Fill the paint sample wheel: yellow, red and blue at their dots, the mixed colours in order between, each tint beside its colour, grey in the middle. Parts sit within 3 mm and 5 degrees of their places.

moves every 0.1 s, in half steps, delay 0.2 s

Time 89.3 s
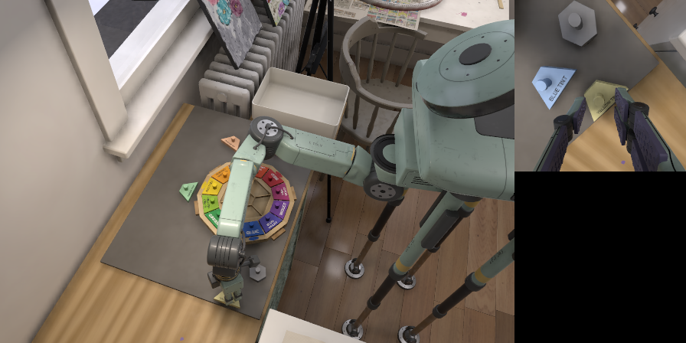C555 R486774349500600500541500409037e509719436

R500536500
R499528502
R499512502
hold
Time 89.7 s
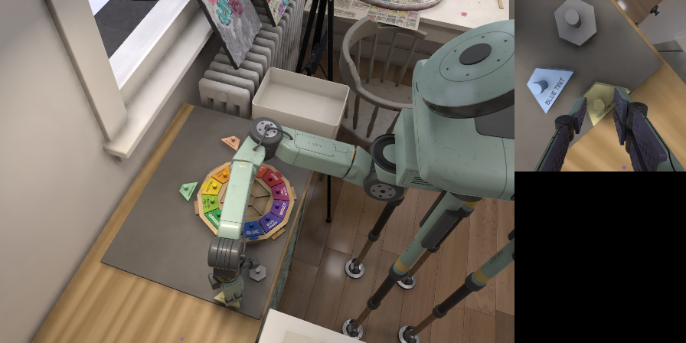C555 R486778349500600500541500409032e509721437

hold
hold
R500498500
R500486500
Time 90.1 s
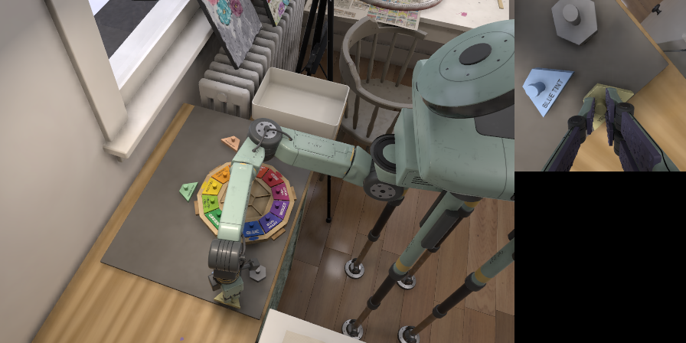C555 R486780350500600500541500409013e509722437

R501472503
R500456512500506500500
R499446525500514500500
R499452553500530500500
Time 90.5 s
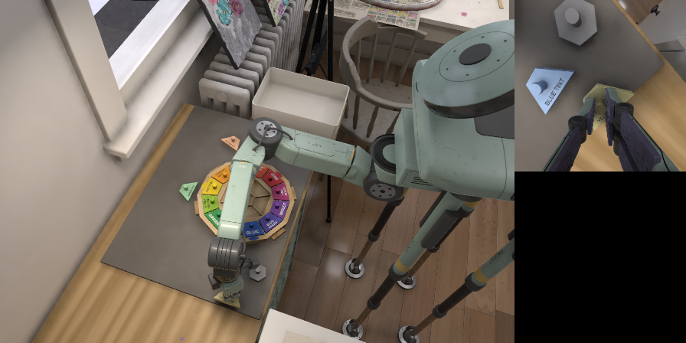C555 R486776350500600500540500408012e509719438

R498464582500546500500
R498480606498558499500
R498492622501568498500
R498498629501572498500
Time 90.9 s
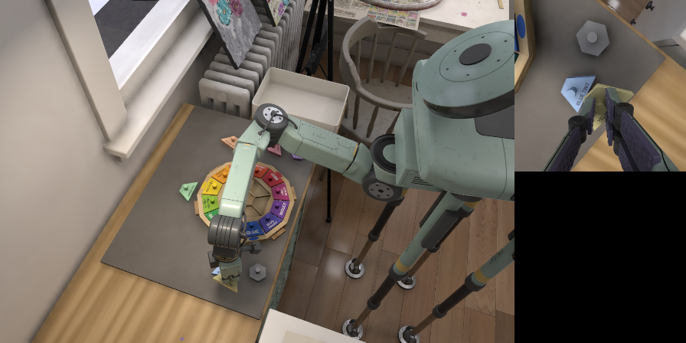C555 R486767361499600500520500402012e513714447

R499498625501570498500
R499500625501570498500
R497500628502570501500e577482585
R497500624501568503500e581482576
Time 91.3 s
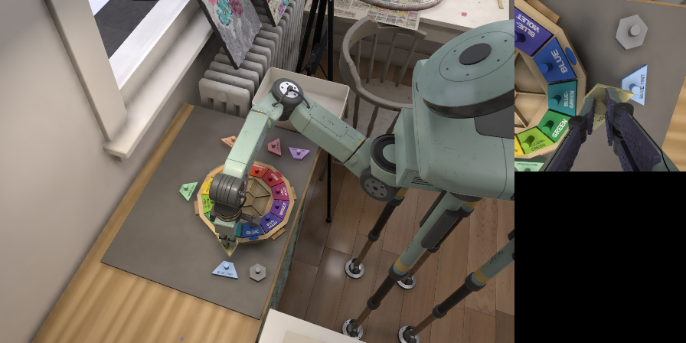C555 R486766391499600500462499408012e529711474

R498500622500568504500
R498502613500562507500
R499506597502554508500
R498518566503538506500
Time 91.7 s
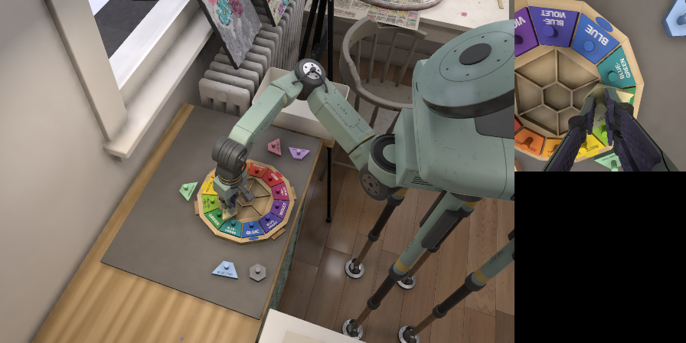C555 R485766415497600500425498434012e543709486

R498530543501524505500
R498530520502510504500
R500522507
R502510501502500501500
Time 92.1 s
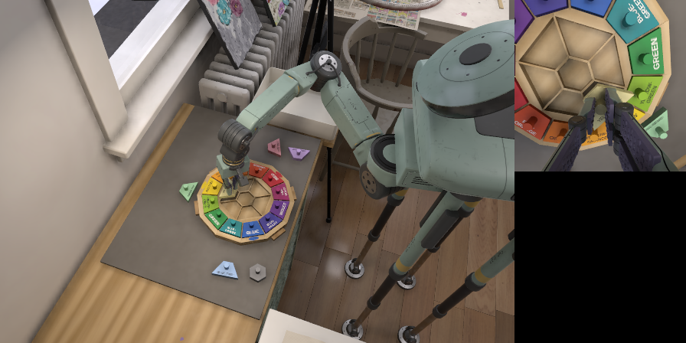C555 R485770431492600502409494460012e554709493

R500504500
hold
hold
R501508498
